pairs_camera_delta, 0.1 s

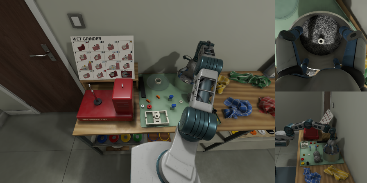R 428 -128 954, 0 62 79, 100 2 -1, 146, tips 0 -83 157, 82 0 157, 0 82 157, -83 0 157. Base. Camera 774, 0 -62 -79

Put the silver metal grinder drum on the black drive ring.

position x=+0 y=+3 z=+4 rotation rx=+0.1 ry=+0.0 rz=+0.0 grip=+14 thumb thumb_x=+0 thumb_y=-22 thumb_z=-7 index index_x=+23 index_y=+0 index_z=-8 middle middle_x=+0 middle_y=+23 middle_z=-8 ring ring_x=-23 ring_y=+0 ring_z=-8
